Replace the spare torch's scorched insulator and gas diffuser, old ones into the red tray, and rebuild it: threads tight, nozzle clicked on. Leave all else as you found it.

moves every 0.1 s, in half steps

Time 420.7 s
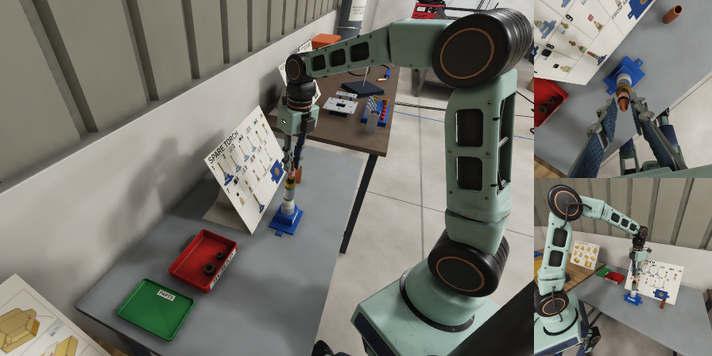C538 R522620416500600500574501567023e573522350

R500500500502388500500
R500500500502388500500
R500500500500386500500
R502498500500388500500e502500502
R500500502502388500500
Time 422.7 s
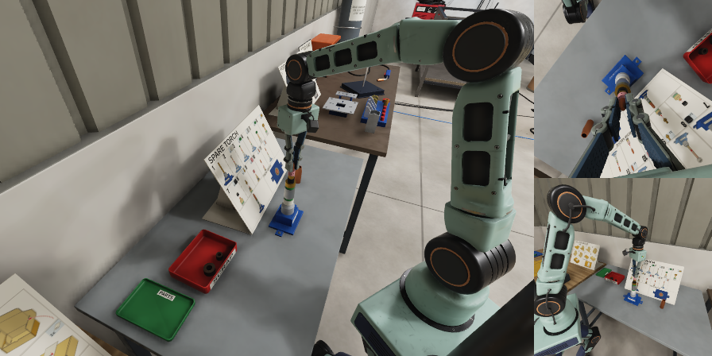C538 R522620416500600500419500442011e579522355

R500500498500550500500
R500500498500598500500
R500500498498616500500
R498500498498616500500
R498500498498618500500
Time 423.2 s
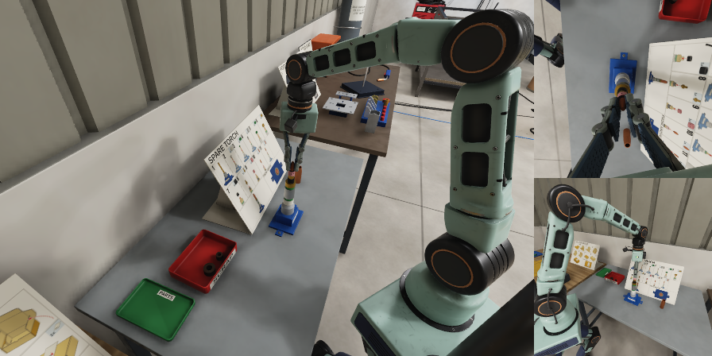C538 R522620416500600500401500517011e578522353

R498500498498618500500
R498500498498618502500
R498500498500616502500
R498500500498616500500
R496500500498618500500
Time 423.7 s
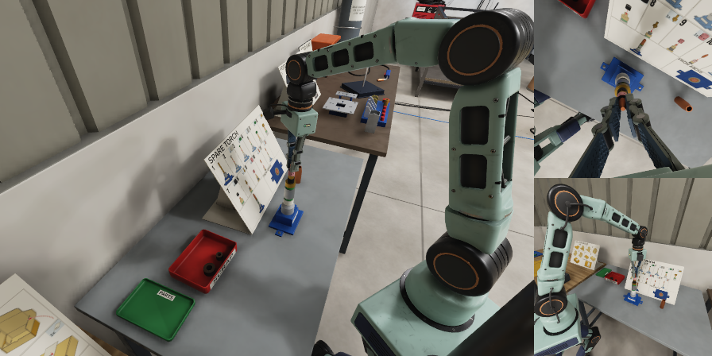C538 R522620416500600500471500596011e575522352

R496500500500616502500
R496500500500616502500
R496500500498618502500
R496500500498620502500
R496500500500616502500e486502489
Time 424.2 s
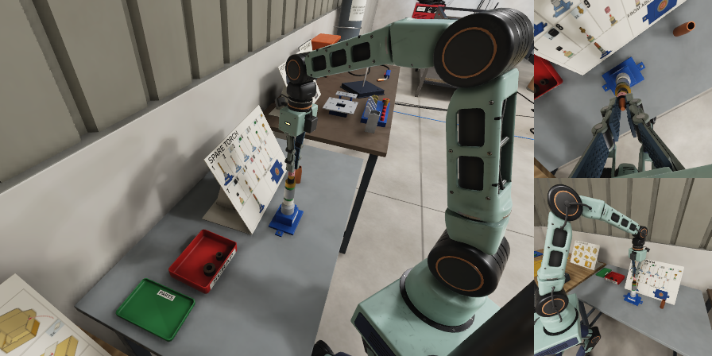C538 R522620416500600500571500570011e573522350

R496500502500618502500
R496500502498618502500
R498500502498616502500
R498502502500616500500
R498502502500616500500
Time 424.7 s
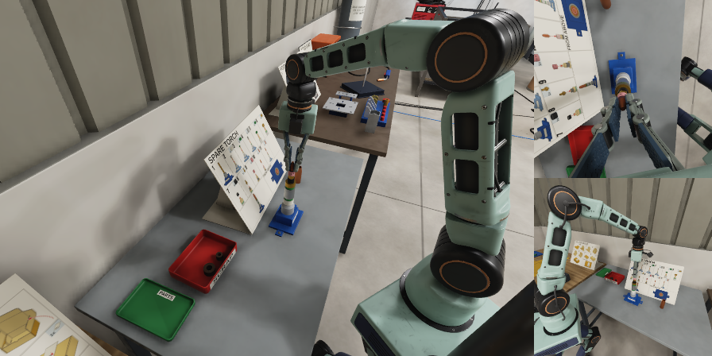C538 R522620416500600500595499469011e570522348

R498502502500618502500
R498502502500618502500
R498502502500618500500
R498502500498616500500
R500502500500616500500
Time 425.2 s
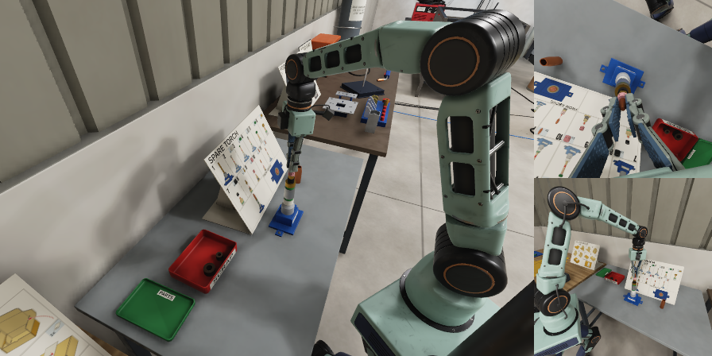C538 R522620416500600500515500401011e567522346

R500502500500612500500
R500502500498592500500
R500502500498568500500
R500502500500556500500
R500502500500554500500e488502491
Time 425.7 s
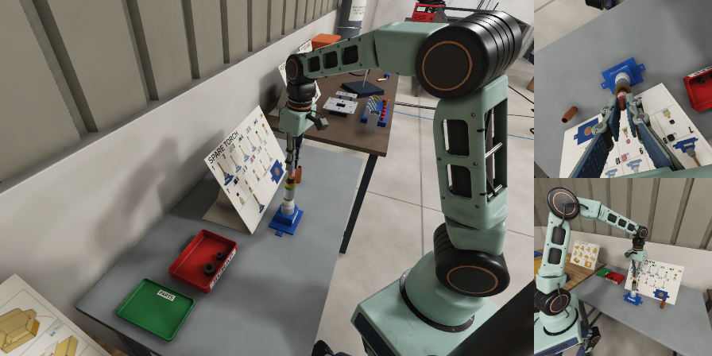C538 R522620416500600500440500420011e565523344

R498502500498556500500
R498502498498552500500e480506489
R500502498500532500500
hold
hold
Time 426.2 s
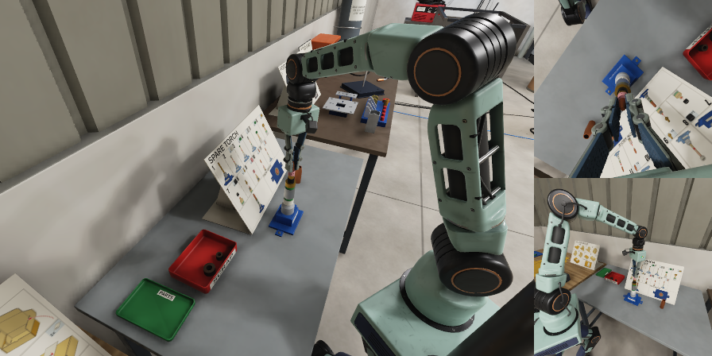C538 R522620416500600500417500445011e562524342

R498502498498500500515
hold
hold
hold
hold
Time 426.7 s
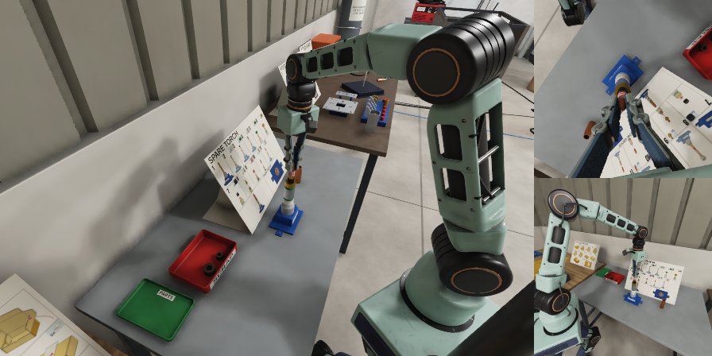C538 R522620416500600500416500445013e562524342

hold
hold
hold
hold
hold
R502478500e500498492
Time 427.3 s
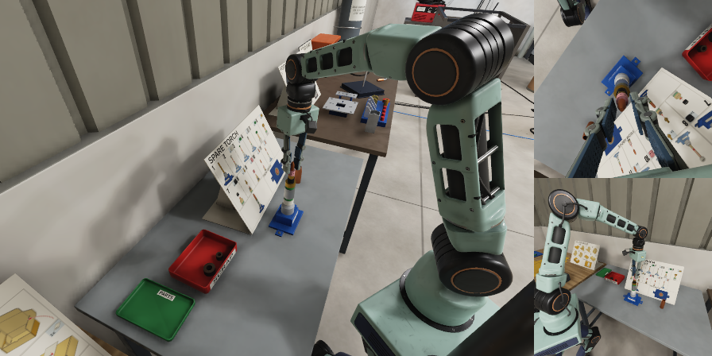C538 R522620416500600500416500445026e562524342

R502456502500494500500e504496488
R502440506500468500500
R505436516502436500519
R510452544502410500500
R517478569500394500500
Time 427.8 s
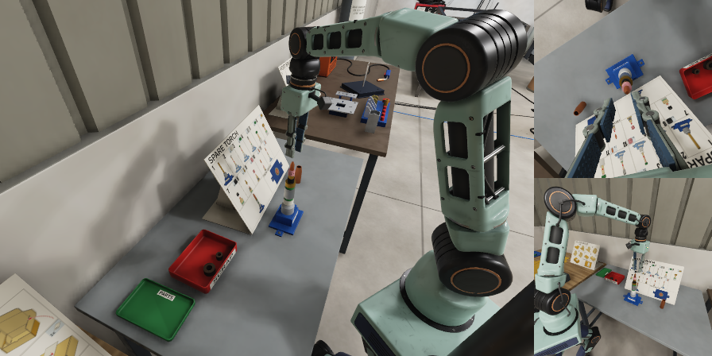C538 R523606420500600501447501415035e564523343

R522500591500388500500
R526508603500386500500
R528518603502386500500
R526530601502386500500
R524544595502386502500
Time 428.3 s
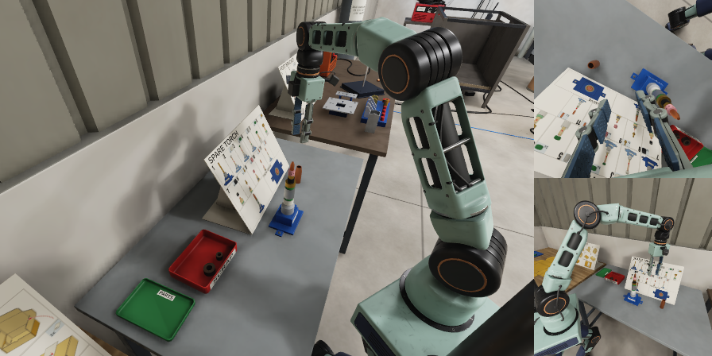C538 R530609447500600499549499413045e560532364

R524558591502384502500
R519572577504386500500
R515584565504386500500
R510594552504384502500
R510602540502384502500
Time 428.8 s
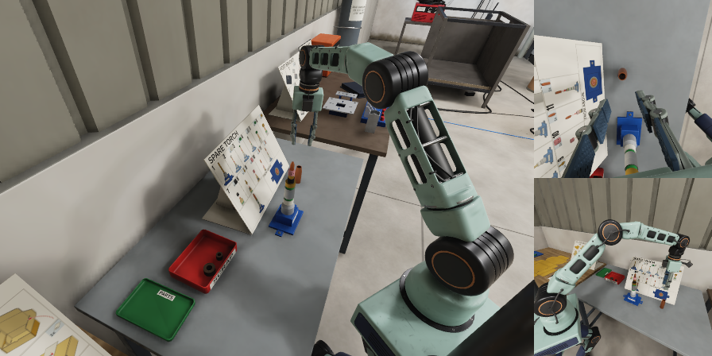C538 R535630466500600499600500502045e563545384

R505602524502386500500
R500596512504392500500
R500578504504416500500
R500554502502444502500
R500530500500472500500
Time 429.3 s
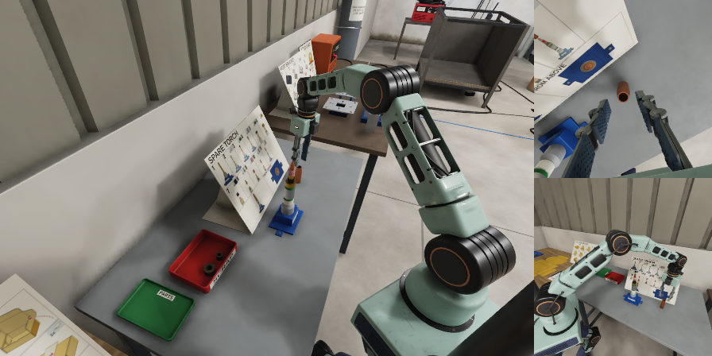C538 R536653470500600500564500577045e566553392

R500508500502492500500
hold
R500498500500500500500
hold
R500500500
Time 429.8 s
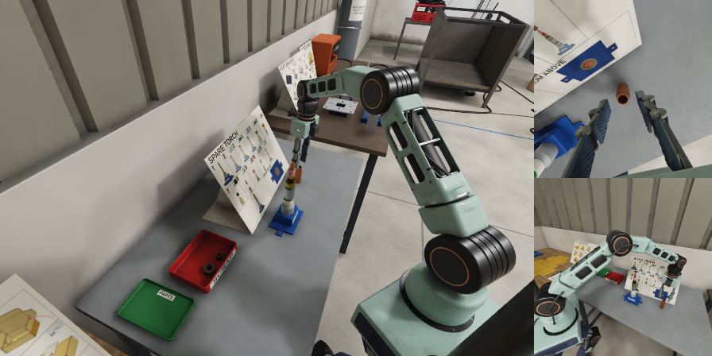C538 R536654470500600500561500579045e566553392

R500502498
R500514500
R500528500
R500548500
R500558500
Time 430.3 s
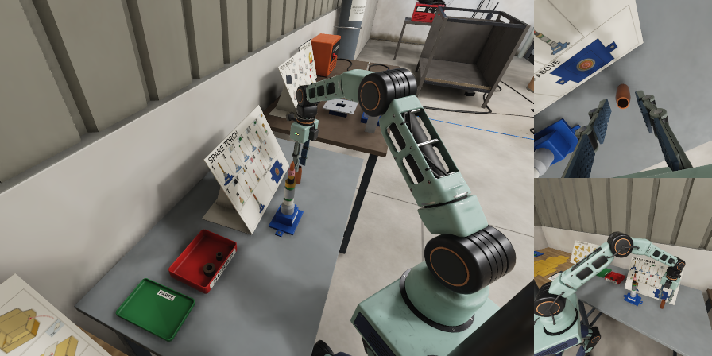C538 R536660470500600500561500579045e565555394

R500560500
R500552500
R500540500
R500530500
R500516500
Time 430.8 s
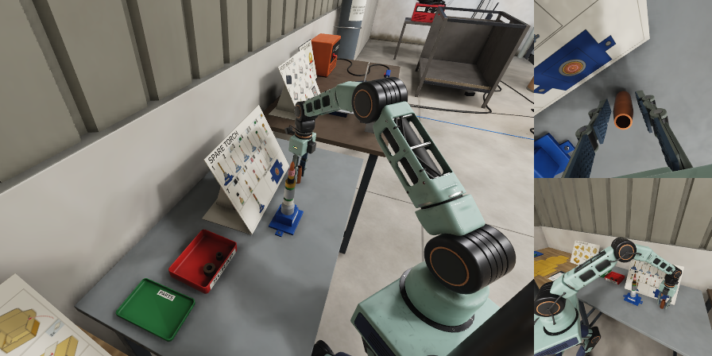C538 R536672470500600500561500579045e564560397

hold
hold
R500500500500500500471
hold
hold
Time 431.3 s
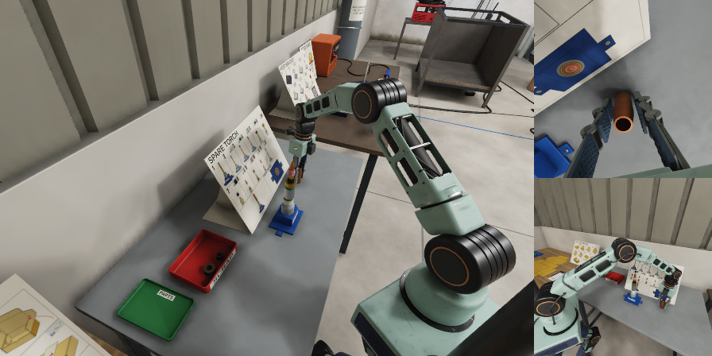C538 R536673470500600500561500579029e564561397

hold
hold
hold
hold
hold
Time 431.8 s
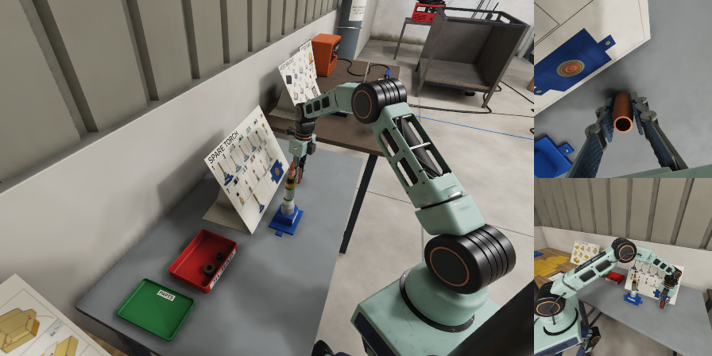C538 R536673470500600500561500579026e564561397

R500480500
R500456500
R500428500
R502406500
R502394498
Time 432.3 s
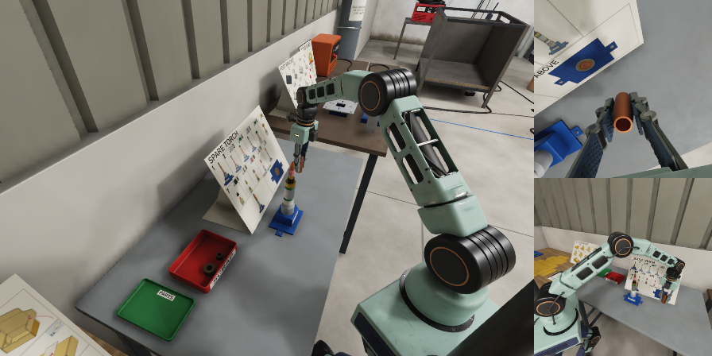C538 R536656470500600500561500579026e565554393

R500392496
R498394490e503466472
R495394482
R493396470
R492402462
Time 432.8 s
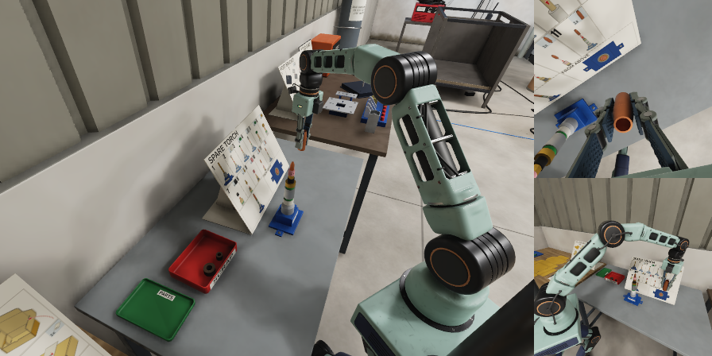C538 R535628465500600500561500579026e567544385

R488408448
R483418435
R479430421
R478442413
R476458407
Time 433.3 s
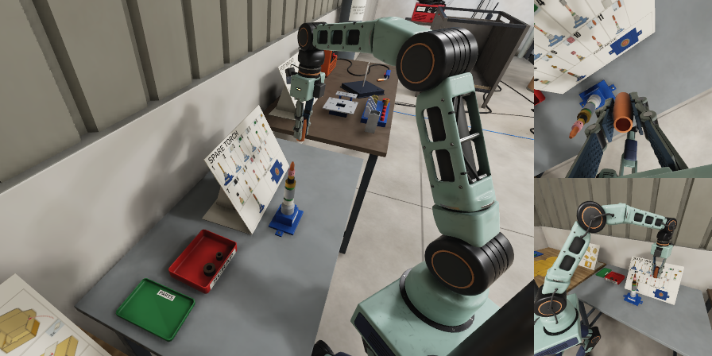C538 R530608445500600501562499579026e570531369

R476468401
R474480399
R474488401
R476498411
R483506431
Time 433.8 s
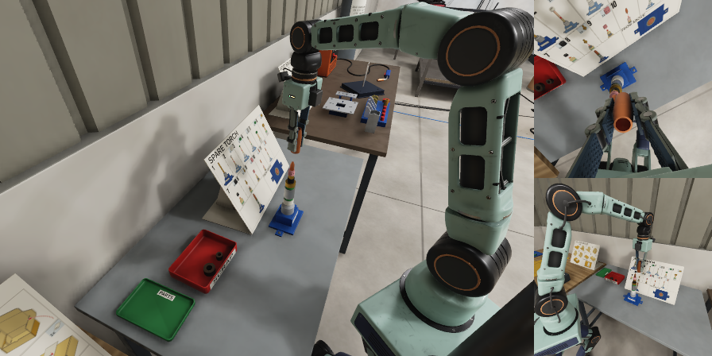C538 R523605420500600501561499579026e576521351

R488518458
R495526482
R498520496
hold
hold
hold
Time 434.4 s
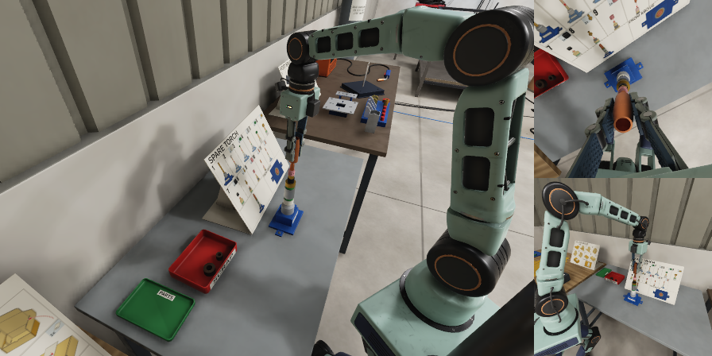C538 R522609416500600500561500579026e576521349

R500514500
R500528500
R500536500
R500532500
R500520500
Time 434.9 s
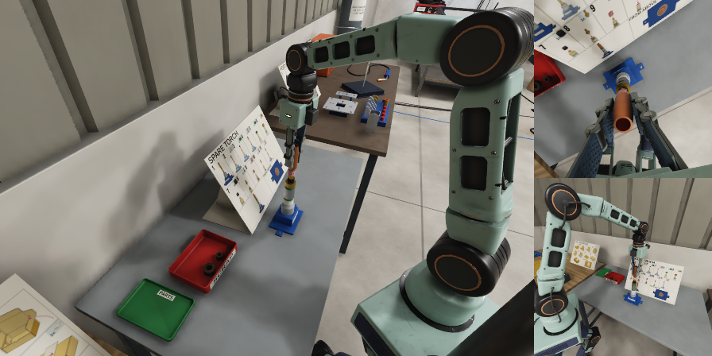C538 R522615416500600500561500579026e575521350

hold
hold
hold
R500500500
R500506500
R500510500
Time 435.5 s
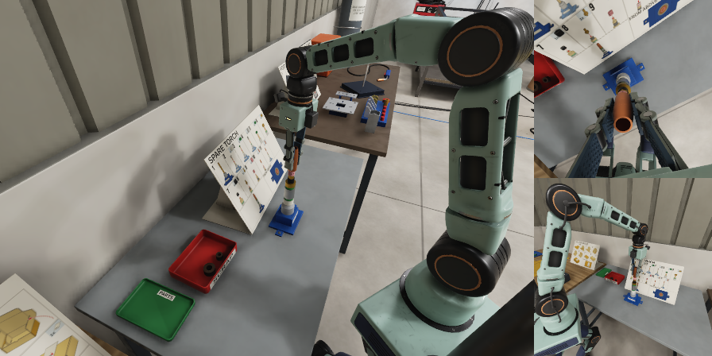C538 R522617416500600500561500579026e575521350

R500512500
R500510500
R500510500
R500510500
R500512500
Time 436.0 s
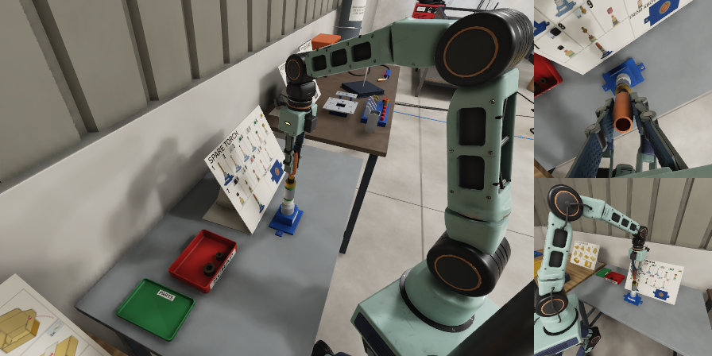C538 R522620416500600500561500579026e574522351

R500512500
R500510500
R500508500
R498508502498500498500
R498508502496500496500
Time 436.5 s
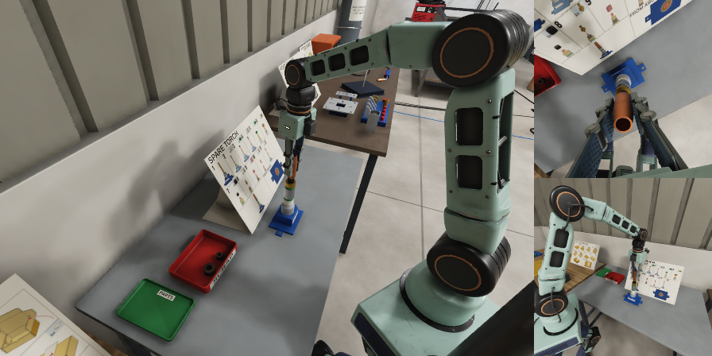C538 R522623416501600500561500579026e573522352

R496508502496500494500
R498506502496500494500
R498506502
R500508500
hold
